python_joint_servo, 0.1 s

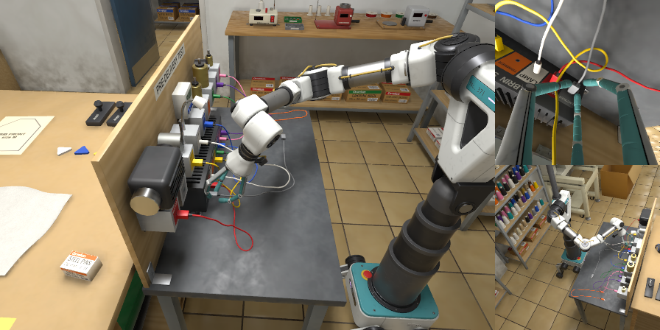R joints 68 24 -69 86 -139 85 144, 685 -35 55, 48 -6 -87, -1 100 -7, 28, tips 0 -20 199, 19 10 200, -17 10 199. Torso joints 353. Base. Camera 561 629 740, 3 -77 -64, -100 -4 1
arm.servo_j([1.184, 0.416, -1.206, 1.497, -2.427, 1.475, 2.517])
arm.gripper.move(0.028)
arm.move_thumb(0.000, -0.020, 0.199)
arm.move_index(0.019, 0.010, 0.200)
arm.move_middle(-0.017, 0.010, 0.199)
torso.move(0.353)
base.move(0.000, 0.000, 0.000)

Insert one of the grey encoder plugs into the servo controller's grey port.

arm.servo_j([1.169, 0.435, -1.162, 1.481, -2.337, 1.477, 2.498])
arm.move_thumb(0.000, -0.020, 0.200)
arm.move_index(0.017, 0.010, 0.200)
arm.move_middle(-0.019, 0.010, 0.200)
